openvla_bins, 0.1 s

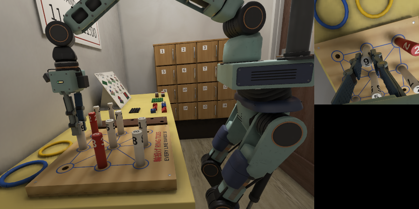R -258 74 514, 6 97 24, 2 -24 97, 25. Base. Camera 255, -8 -97 -24

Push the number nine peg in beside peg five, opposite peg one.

128 128 128 128 128 128 1 128 128 128
